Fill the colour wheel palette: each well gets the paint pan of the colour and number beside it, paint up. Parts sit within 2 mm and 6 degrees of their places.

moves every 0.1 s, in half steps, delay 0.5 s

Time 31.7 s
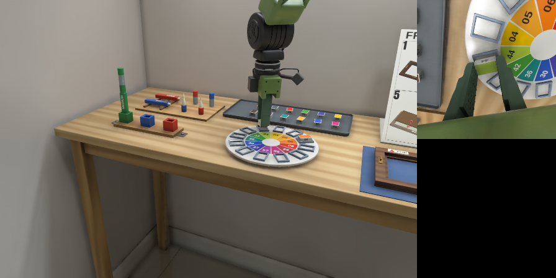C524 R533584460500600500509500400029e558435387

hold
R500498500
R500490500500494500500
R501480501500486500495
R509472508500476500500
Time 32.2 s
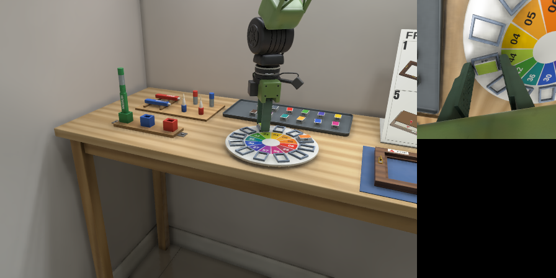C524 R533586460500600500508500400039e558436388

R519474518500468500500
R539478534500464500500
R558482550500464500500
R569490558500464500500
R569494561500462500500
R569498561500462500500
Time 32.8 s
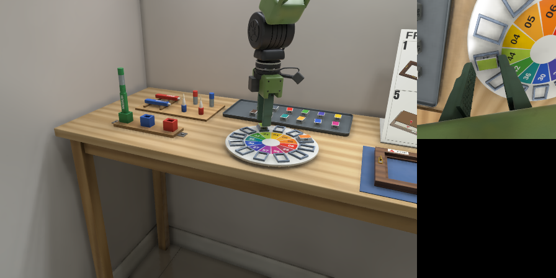C524 R533583461500600500519500402034e559434386

R571498562500464500500
R569502561501464499500
R566504558501464499500
R555506550500464500500
R543510539500466500500
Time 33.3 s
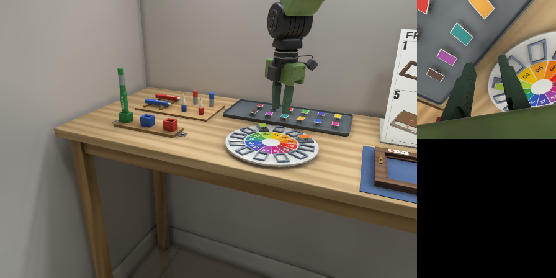C524 R548579473500600500550500414034e569436391

R529512525501472499500
R519510515501480499500
R507506507500488500500
hold
hold
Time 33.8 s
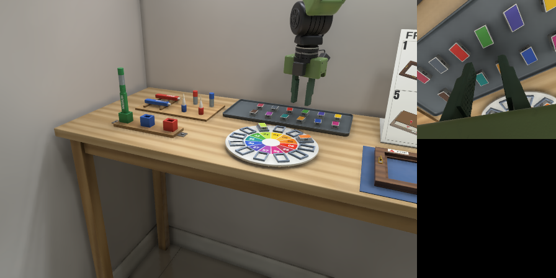C524 R566579488500600499576500435034e581444399

hold
hold
R500512500
R500524500
R500532500500502500500
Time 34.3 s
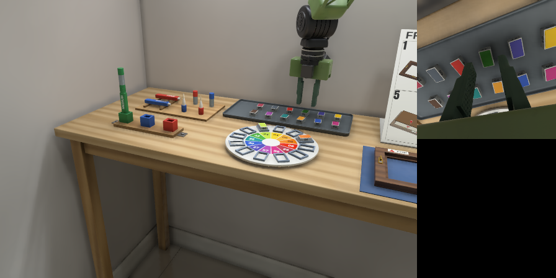C524 R570581492500600499586500449034e583447401

R500528500
R500520500
R500514500
hold
hold
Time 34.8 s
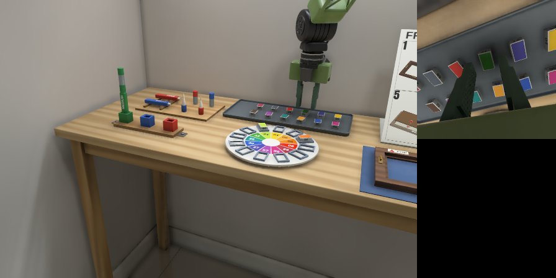C524 R570585492500600499586500449034e583449402

R500502500500500500478
hold
R500500500
hold
R500498500500498500500
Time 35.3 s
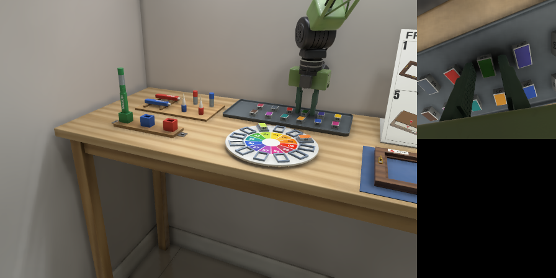C524 R570589492500600500585500448034e583451404

R500488500500492500500
R499476499500486500500
R491466492500476500500
R477466484500466500500
R457470467500460500500
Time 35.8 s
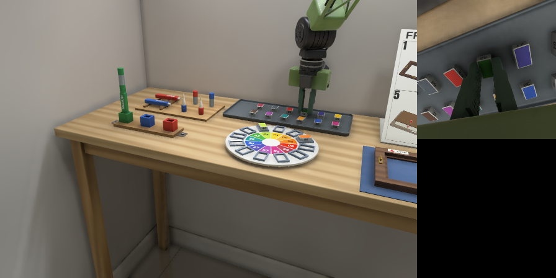C524 R570589492500600500586500448018e583452404

R439478453500460500500
R429486447500462500500
R425490442500462500500
R424498444500460500500
R425498442500460500500
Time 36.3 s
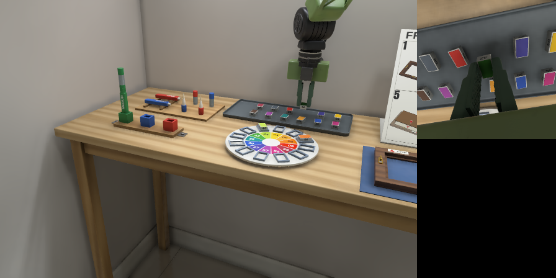C524 R567582489500600500595500467018e582447401

R424500444497460500500
R427500444497462500500
R427502444500462500500
R429502447500460500500
R439508453500460500500
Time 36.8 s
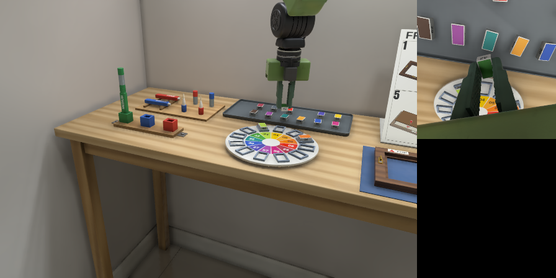C524 R547579475500600501600500504018e570438393

R452514466499462501500
R468514475499470501500
R480514486500478500500
R491508495500488500500
hold
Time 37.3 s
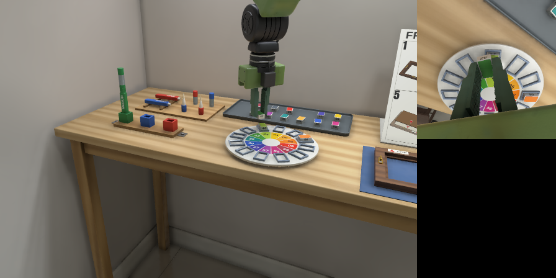C524 R528579461501600500592499540018e557434385

hold
hold
R501510499
R501518499
R501520499
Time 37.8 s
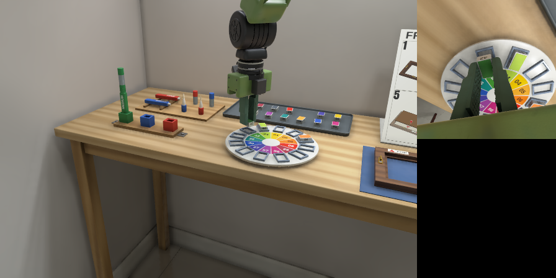C524 R522582456500600500581500558018e551434383

R500516500
R500510500
R500508500500502500510
hold
R500500500500500500500
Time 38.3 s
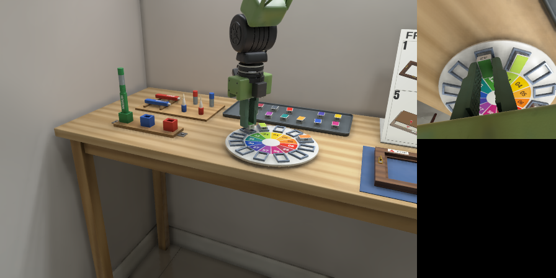C524 R522585456500600500582500558018e551435384

R500500500
R500498500
R500490500500506500500
R501480501500514500506
R506472506500526500500
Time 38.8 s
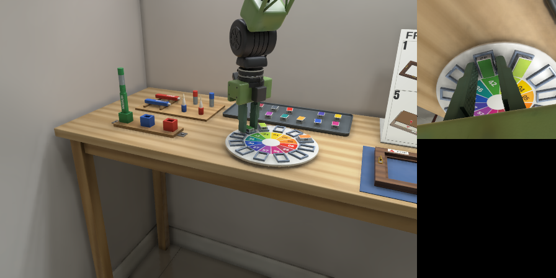C524 R522587456500600500582500557028e551437385

R513472512500534500500
R527476523500538500500
R539484534500538500500
R545490540500538500500
R545494540500538500500
R548498543500538500500
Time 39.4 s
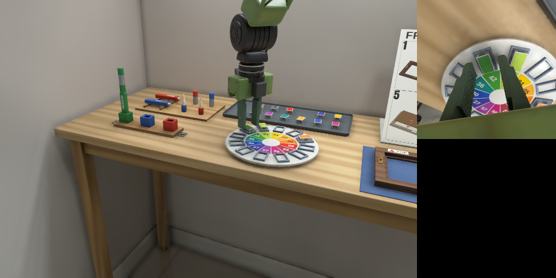C524 R522583456500600500587500548034e552435384

R548500543500538500500
R546500541500538500500
R546498541500538500500
R546502541501538499500
R545504540501538499500
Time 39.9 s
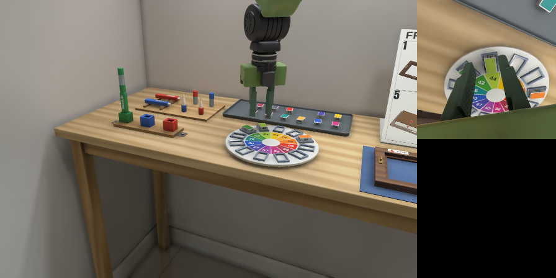C524 R532579465500600500599500515034e559435387

R538506533500538500500
R530508526500536500500
R519508518501530501500
R510508510500522500500
R507504504500512500500
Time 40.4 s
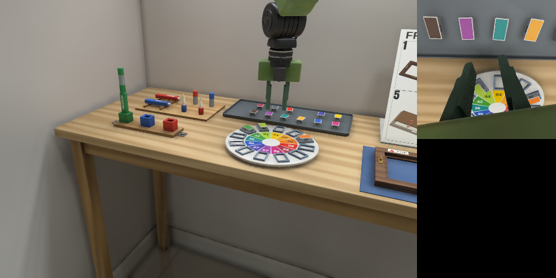C524 R545579476500600500598500480034e567439393

R501502501
R500500500
hold
hold
hold
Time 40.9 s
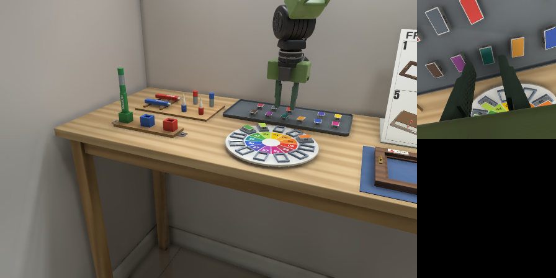C524 R552581482500600500588500452034e572443396

R500512500
R500524500
R500530500
R501528499
R501522499
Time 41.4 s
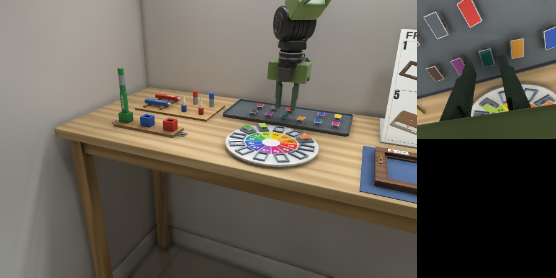C524 R552581482500600500587500450034e572443396

R500516500
hold
hold
R500500500500500500479
hold
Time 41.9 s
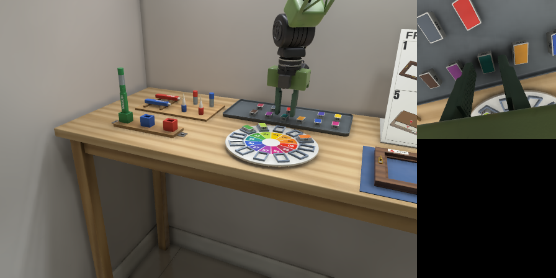C524 R552587482500600500587500451034e572446398

hold
hold
hold
hold
R500498500
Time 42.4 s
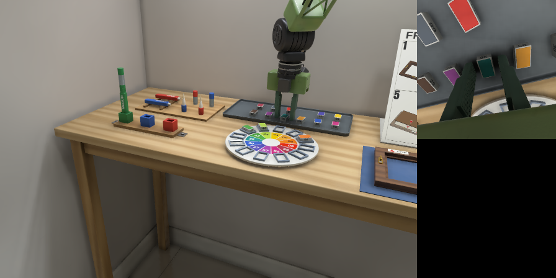C524 R552589482500600500587500451032e571447399

R500488500500506500500
R500476500500514500500
R496466496500524500500
R488464489500532500500
R477470478500536500500
R468478470500536500500
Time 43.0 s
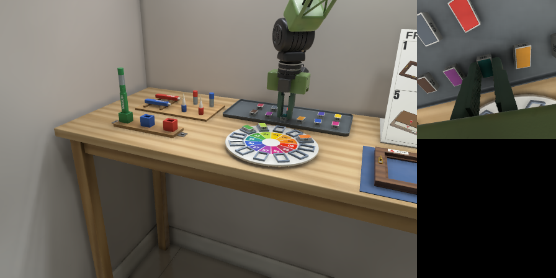C524 R552588482500600500587500450018e571447399

R462486464500536500500
R461490463500536500500
R462496464499536499500
R462500464499536499500
R461500463500536500500
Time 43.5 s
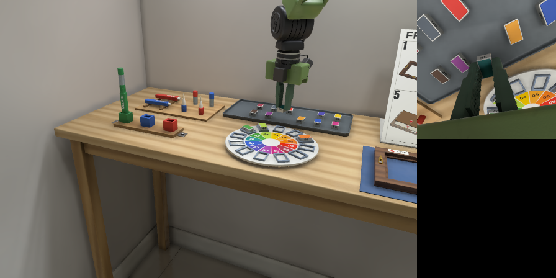C524 R549580479500600500571500429018e570441395

R461500463499536501500
R460500464499536501500
R462500464500536500500
R461500463500536500500
R461500463500536500500
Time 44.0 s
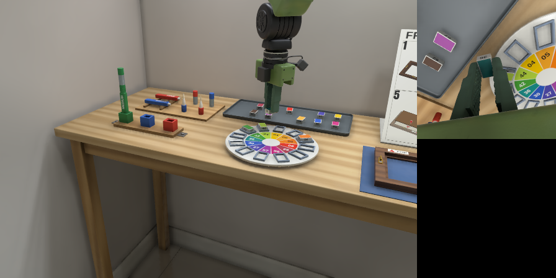C524 R539579469500600500543500410018e564436390

R462500464500536500500
R462498464500536500500
R462502464500536500500
R464504466500536500500
R468508470500536500500
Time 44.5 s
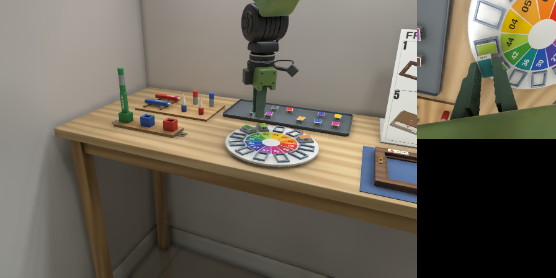C524 R528579460500600500511500401018e557433385

R475512477500536500500
R484516485499530501500
R490514490499520501500
R496508496500510500500
hold
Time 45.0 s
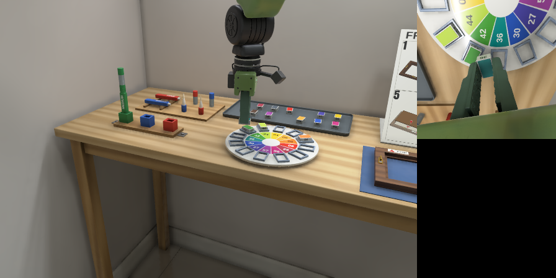C524 R518579450500600500477500403018e550430380

hold
hold
R499508501500502500500
R499518501
R499522501
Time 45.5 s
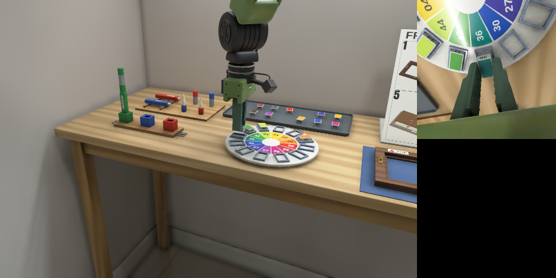C524 R515582447500600500459500409018e547431379

R500516500
R500510500
R500508500500500500510
R500506500
hold
hold
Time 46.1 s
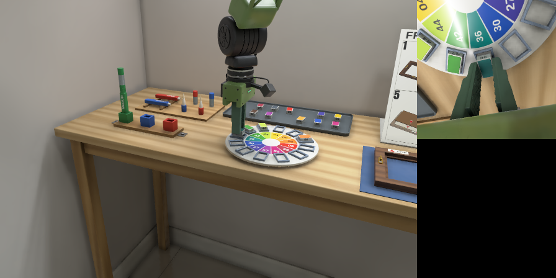C524 R514585447500600500458500409018e546433380

R500498500
R500490500500494500500
R501480501500486500506
R509474503500476500500
R516472507500468500500
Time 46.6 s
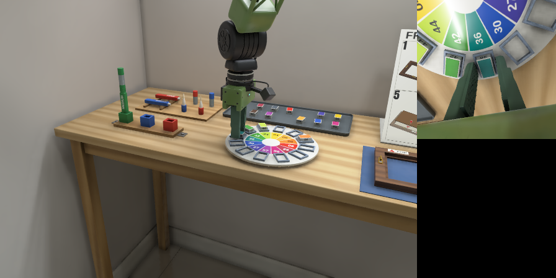C524 R514587447500600500458500409028e545434381

R531476513500464500500
R544482520500462500500
R553490523500462500500
R556492523500462500500
R556496523500462500500
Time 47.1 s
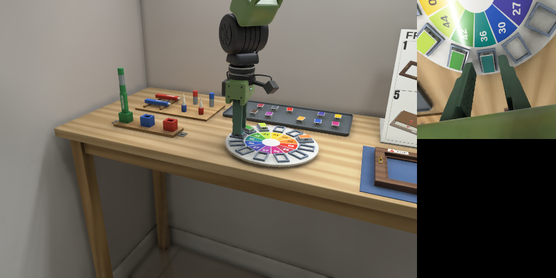C524 R516583448500600500470500405034e547432380

R556500526500464500500
R554502524500464500500
R556500523500464500500
R556500523500462500500
R554500524500462500500
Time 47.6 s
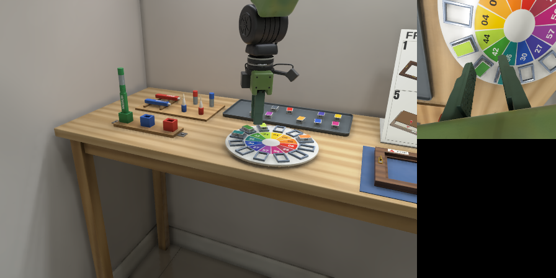C524 R528579453500600500505500400034e555429381

R554502524501464499500
R556500523501464499500
R556500523500462500500
R554500524500464500500
R554500524500464500500
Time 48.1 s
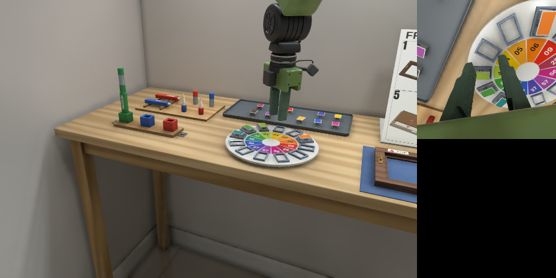C524 R543579459499600500538500408034e565430385

R554498524500462500500
R556500523500462500500
R551502521501464499500
R546506519501464499500
R534508516500464500500
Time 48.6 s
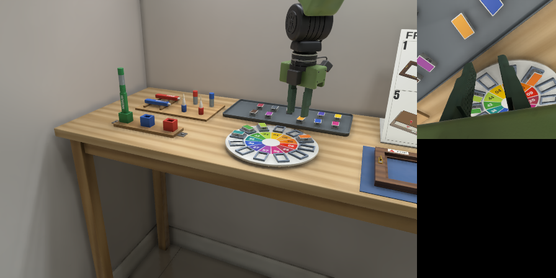C524 R558579465500600500567500426034e574431388

R523508511500470500500
R514508505500480500500
R506506503500490500500
hold
hold
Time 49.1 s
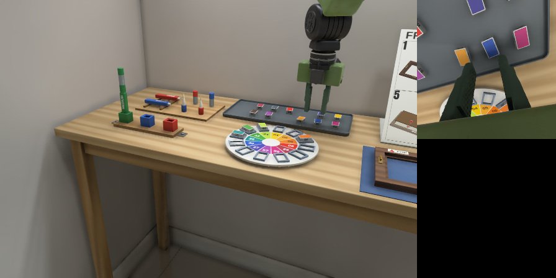C524 R571580471500600500588500453034e583433391

hold
R500512497
R500524497
R500530500
R500528500
R500520500
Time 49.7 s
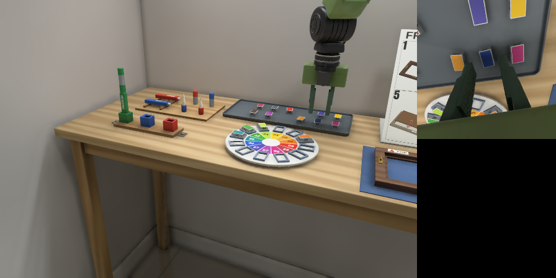C524 R574581472500600500594500465034e585434393

R500516500
hold
hold
R500500500500500500478
R500500500
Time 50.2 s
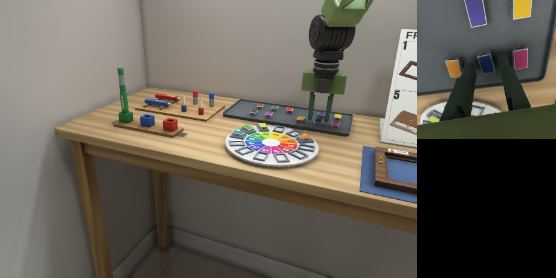C524 R574587472500600500594500465034e585437395

hold
hold
hold
hold
R500498500
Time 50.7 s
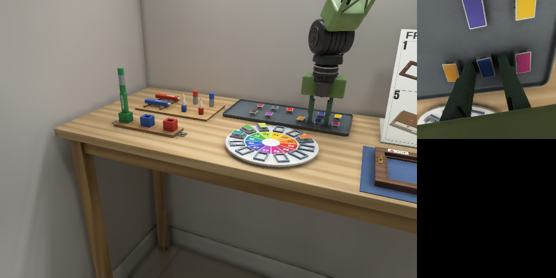C524 R574589472500600500594500465033e585439396

R500488500500506500500
R499474499500514500500
R487466493500524500500
R471466484500534500500
R445470467499538499500
R423478454499538499500
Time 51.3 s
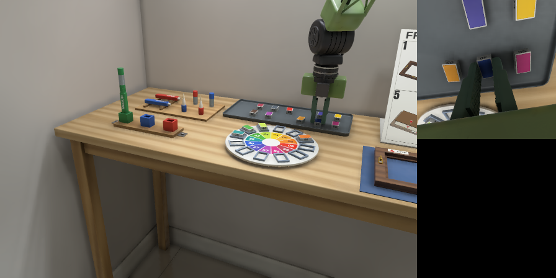C524 R574589472500600500594500465018e585439396

R410488447500538500500
R405490446500538500500
R405496443500538500500
R404500444500538500500
R405500443499538501500
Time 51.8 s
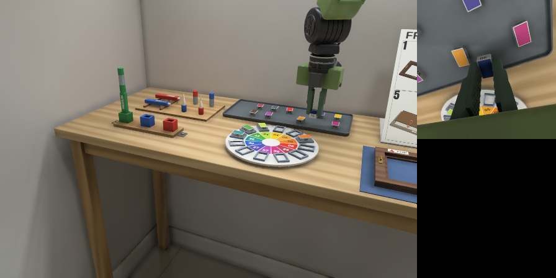C524 R568581468500600500582500443018e581433391

R405498443499536501500
R407502444500536500500
R410504447500538500500
R424508455499538501500
R441512466499538501500
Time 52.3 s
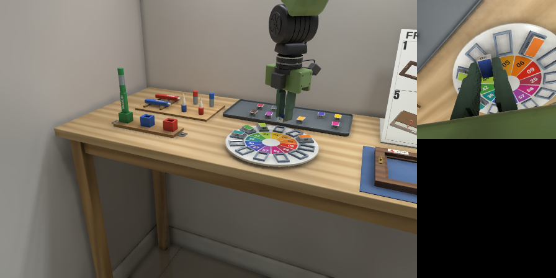C524 R543579454501600500558500418018e564427383

R461516477500530500500
R476514485500522500500
R487508493
R496502499
hold
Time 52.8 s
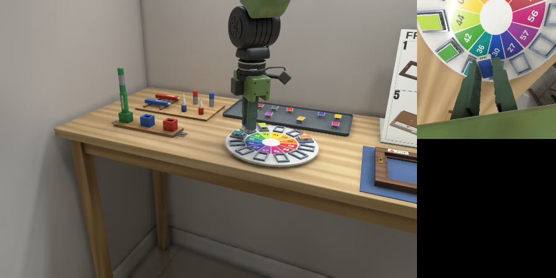C524 R519580440500600500526500404018e549425375

hold
hold
R500508500500502500500
R501518499
R500520500500502500500
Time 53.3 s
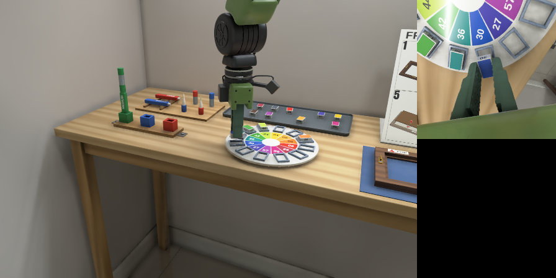C524 R512582436500600500510500400018e544427374

R500516500
R500512500
R500510500500500500510
hold
hold
hold
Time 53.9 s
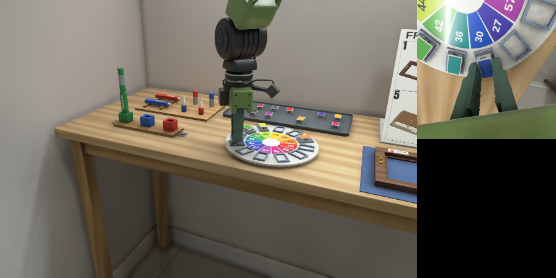C524 R513585436500600500508500400018e544429375

R500498500
R500490500500494500500
R503480500500488500506
R512474508500480500500
R527472521500472500500
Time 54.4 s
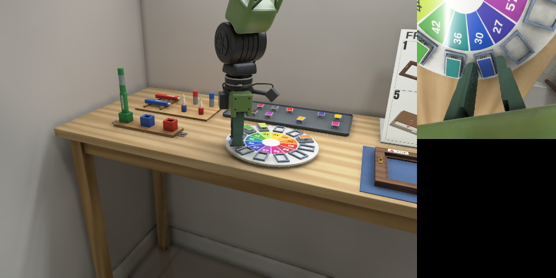C524 R513587436500600500508500400028e543430376

R552476541500468500500
R573482556500468500500
R586490566500468500500
R591492567500468500500
R592496569500468500500
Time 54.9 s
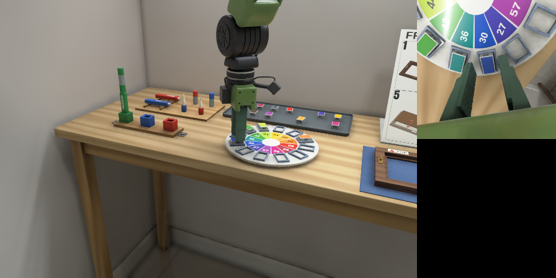C524 R514583437500600500519500402034e545428375

R591500570501468501500
R589502569500470500500
R591500567501470499500
R592500569501468499500
R592500569501468499500
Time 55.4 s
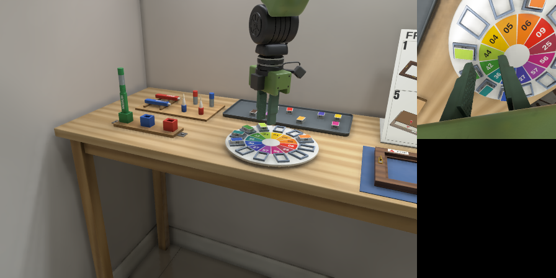C524 R535579453500600499548499412034e558428381

R589502569500468500500
R584504566500468500500
R572504555500468500500
R556508543501470499500
R539510529501476499500
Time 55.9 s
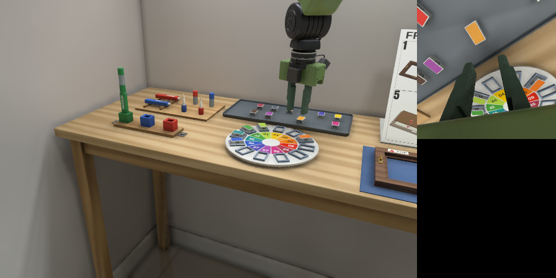C524 R560579471500600500571500430034e575433390

R523508519501482501500
R509504508501490501500
hold
hold
hold
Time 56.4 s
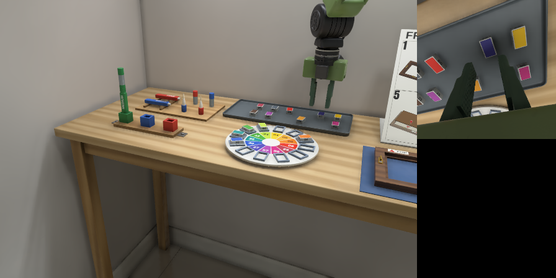C524 R579580485500600499588500453034e588441398

R501512499
R501524499
R500532500
R499528499
R499520499
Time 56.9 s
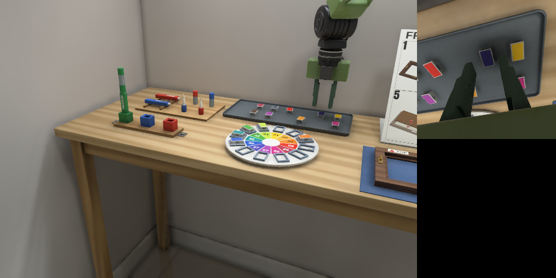C524 R581581487500600500591500459034e590443399

R500514500
R501508501
hold
R500500500500502500478
hold
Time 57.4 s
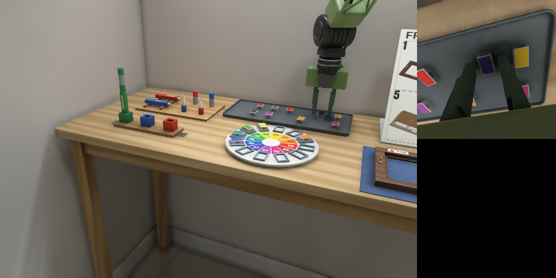C524 R581587486500600500591500458034e590446401

hold
hold
hold
hold
R500498500
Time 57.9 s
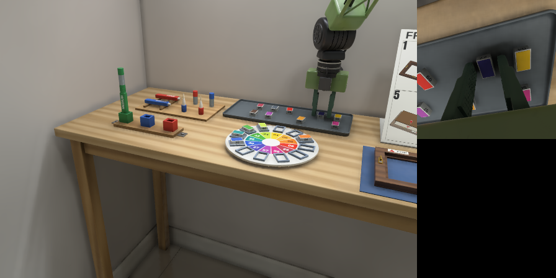C524 R581589487500600500591500458028e590447402

R500488500500502500500
R499476499500504500500
R490466490500508500500
R478464479500512500500
R457470459500514500500
R438478441499514499500
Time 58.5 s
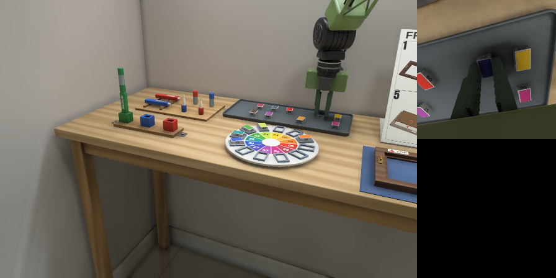C524 R581588486500600500590500457018e590447402

R428484431499514499500
R428490428500514500500
R426496430500514500500
R425500428499514501500
R425500428499514501500
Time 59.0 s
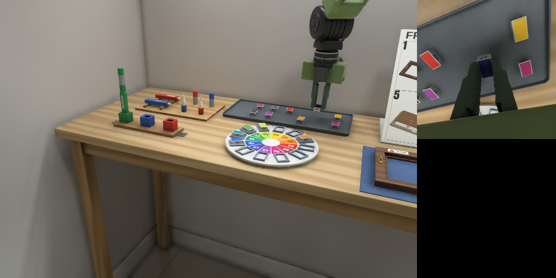C524 R574581480500600500586501449018e587440397

R426500427500514500500
R423500427500514500500
R425500428499514501500
R426500430499514501500
R426500430499514499500
